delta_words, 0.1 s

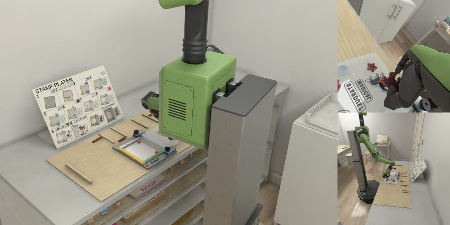R 39 1020 1579, 2 100 2, 97 -2 -23, 20, tips 17 22 107, 17 70 108, 6 43 68, -10 41 60. Base. Camera 1067, 1 49 87, 100 -2 0

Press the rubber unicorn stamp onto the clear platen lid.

R right 2 down 10 away 11 tipnear 1 tipleft 1 close 3t500502499i501497499m500500500r500500500 B500500500
